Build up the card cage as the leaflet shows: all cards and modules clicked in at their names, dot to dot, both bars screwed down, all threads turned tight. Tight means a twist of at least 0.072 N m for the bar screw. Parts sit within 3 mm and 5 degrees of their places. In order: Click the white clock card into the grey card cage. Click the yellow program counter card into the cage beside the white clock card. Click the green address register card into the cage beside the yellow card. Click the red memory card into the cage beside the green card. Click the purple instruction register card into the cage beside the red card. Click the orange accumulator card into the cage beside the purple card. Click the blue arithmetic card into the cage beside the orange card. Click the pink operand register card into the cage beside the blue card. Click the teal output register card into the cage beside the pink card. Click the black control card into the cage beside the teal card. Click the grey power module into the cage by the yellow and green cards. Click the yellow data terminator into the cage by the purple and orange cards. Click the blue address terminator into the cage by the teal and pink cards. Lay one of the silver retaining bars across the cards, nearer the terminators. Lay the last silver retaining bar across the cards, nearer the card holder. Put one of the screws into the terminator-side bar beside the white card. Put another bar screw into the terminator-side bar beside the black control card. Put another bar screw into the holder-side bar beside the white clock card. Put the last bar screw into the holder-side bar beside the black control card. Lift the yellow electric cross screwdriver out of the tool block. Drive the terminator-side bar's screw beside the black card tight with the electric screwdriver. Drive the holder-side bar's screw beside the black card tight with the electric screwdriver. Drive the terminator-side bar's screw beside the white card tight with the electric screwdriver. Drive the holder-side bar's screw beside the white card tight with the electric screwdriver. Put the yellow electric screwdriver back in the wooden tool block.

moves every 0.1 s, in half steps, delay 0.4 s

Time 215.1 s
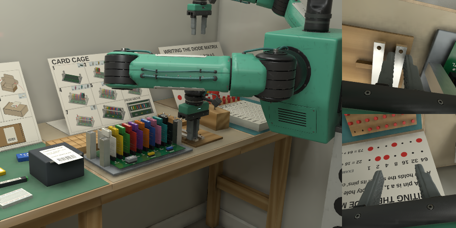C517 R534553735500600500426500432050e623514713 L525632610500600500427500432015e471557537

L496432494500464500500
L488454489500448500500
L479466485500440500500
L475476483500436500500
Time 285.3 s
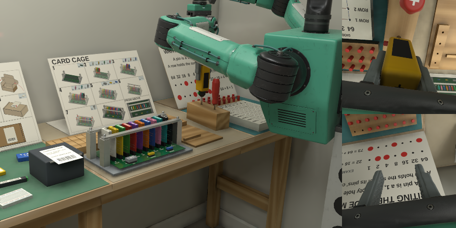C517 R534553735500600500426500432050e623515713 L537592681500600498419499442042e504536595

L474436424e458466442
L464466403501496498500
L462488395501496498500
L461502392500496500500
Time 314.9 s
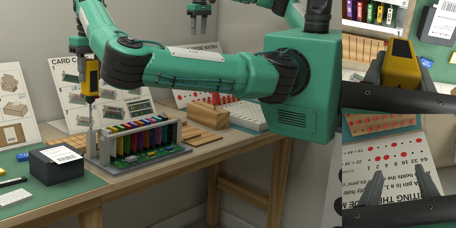C517 R534552735500600500426500432050e623515713 L442572566500600498427499432042e477542485

L551486558
L567494575500502500500
L573496580502504501500e487486556
L574496583e489480562
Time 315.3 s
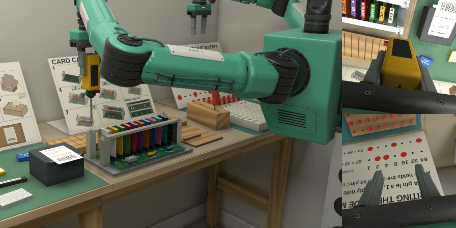C517 R534552735500600500426500432050e623515713 L443567567500600498427499432042e477540486

L577496582500504500500e493466566
L574496583e496464570
L574496583500502500500e496472577
L574496583502502501500e496484581
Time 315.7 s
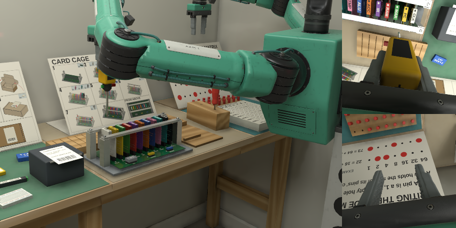C517 R534553735500600500426500432050e623515713 L455566582500600498426499433042e474538496

L574498583503504499500e499488585
L573498580e504484588
L573496580500502500500
L574496583500502500500
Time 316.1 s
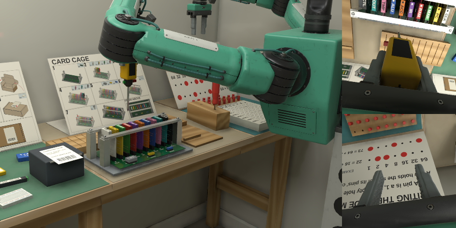C517 R534553735500600500426500432050e623515713 L470566600499600498425498434042e473531510

L574496583500504500500
L573498580
L573496580502502501500e528488591
L575496581503504499500e534486592
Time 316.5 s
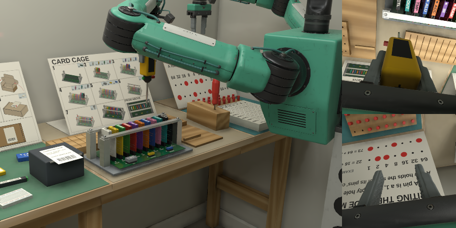C517 R534553735500600500426500432050e623515713 L485566618500600499424499435042e473528528

L573496580
L573498580502502501500
L572498582502502501500
L573496580502504501500
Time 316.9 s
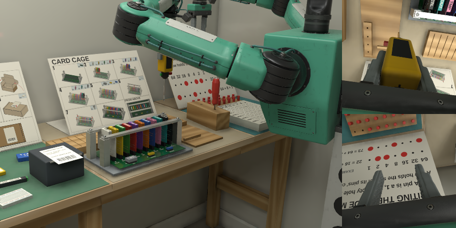C517 R534553735500600500426500432050e623515713 L502566639499600499422499437042e480524553

L572496580
L573498580
L572502580503502499500
L564522569503504499500
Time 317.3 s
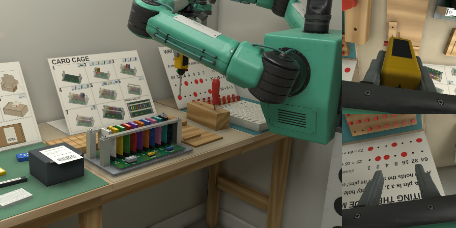C517 R534553735500600500426500432050e623515713 L515566655499600499421499439042e487524568

L550542555502504501500
L528552533e528528537
L510544512500502500500e510522516
L501526498e500514504
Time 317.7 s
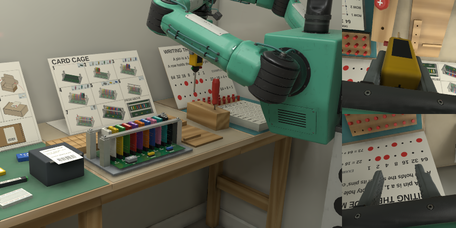C517 R534553735500600500426500432050e623515713 L530566673499600500420499440042e500524586

hold
hold
hold
hold
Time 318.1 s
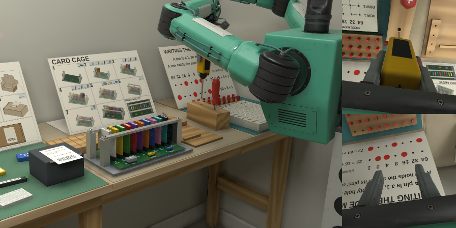C517 R534553735500600500426500432050e623515713 L537576682499600500419499442042e506528594

hold
hold
L498496495
L498496495
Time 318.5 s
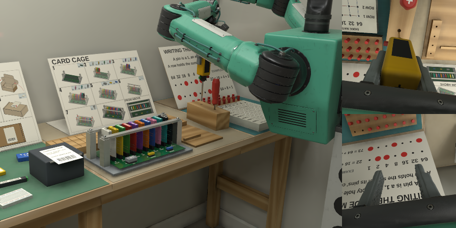C517 R534553735500600500426500432050e623515713 L537578681499600500419499442042e506529594

L498496495
hold
hold
L503506495503500499500
L503514495
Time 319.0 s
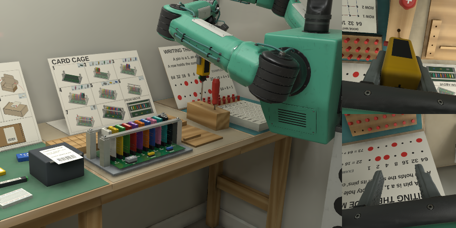C517 R534553735500600500426500432050e623515713 L537578681499600500419499442042e505529594

L503520495
L502522496
L501532498
L499542497
